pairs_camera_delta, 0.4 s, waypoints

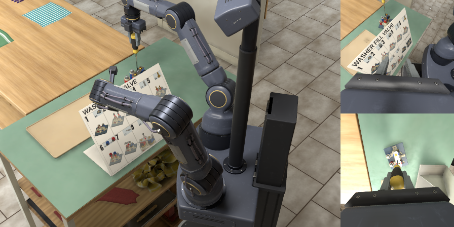R -163 -329 2010, 1 73 68, 79 41 -46, 29. L -169 -44 1582, 19 10 98, 97 16 -21, 46. Base. Camera 1383, -2 -73 -68

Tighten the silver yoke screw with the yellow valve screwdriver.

R: position x=+1 y=+0 z=+0 rotation rx=-1.3 ry=-40.9 rz=-38.3 grip=-29 | L: position x=+0 y=+0 z=+0
